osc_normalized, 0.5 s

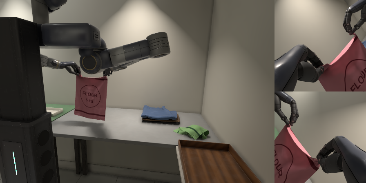R 422 -137 1142, 47 40 -79, 60 51 61, 0, tips 15 54 118, 18 59 125, 4 57 124, -13 53 121, -28 55 109. L 422 68 1145, 47 -39 -79, -61 50 -61, 0, tips 15 -48 121, 16 -61 126, 4 -57 125, -12 -52 122, -28 -54 109. Base. Camera -603 -515 1259, 97 14 -21, 15 -99 2

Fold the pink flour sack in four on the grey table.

[0.000, 0.000, 0.000, 0.000, 0.000, 0.000, 1.00, 0.000, 0.000, 0.000, 0.000, 0.000, 0.000, 0.000, 0.000, 0.000, 0.000, 0.000, 0.000, 0.000, 0.000, 0.000, 0.000, 0.000, 0.000, 0.000, 0.000, 0.000, 1.00, 0.000, 0.000, 0.000, 0.000, 0.000, 0.000, 0.000, 0.000, 0.000, 0.000, 0.000, 0.000, 0.000, 0.000, 0.000, 0.000, 0.000, 0.000]
